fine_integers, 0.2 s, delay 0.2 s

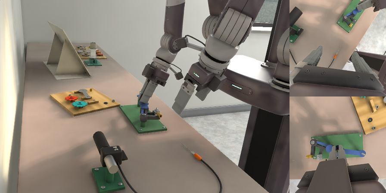R 370 -146 72, 43 6 -90, 11 -99 -1, 9. L 350 133 171, 8 -42 -90, -90 -43 13, 94. Base. Camera 718 709 419, -36 -87 -34, -93 35 7
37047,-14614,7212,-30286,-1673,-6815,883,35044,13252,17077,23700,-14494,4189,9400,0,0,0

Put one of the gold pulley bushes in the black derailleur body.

37066,-14608,7214,-30289,-1666,-6808,1983,35040,13254,17076,23700,-14495,4186,9400,20,1,1
